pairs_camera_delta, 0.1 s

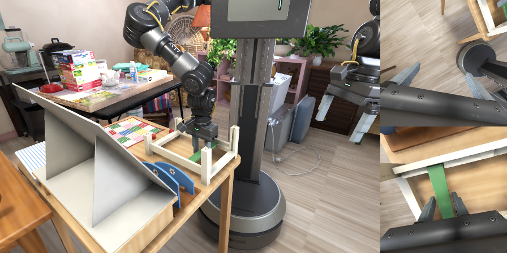R 42 95 784, 2 89 46, -78 -27 57, 40. L 380 -2 549, -14 89 43, -14 -45 88, 110. Base. Camera 491, -3 -89 -46

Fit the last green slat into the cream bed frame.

R: position x=-6 y=-21 z=-11 rotation rx=-0.6 ry=+1.9 rz=+0.8 | L: position x=+0 y=+0 z=+0 | base forward=+0 left=+0 turn_left=+0.0
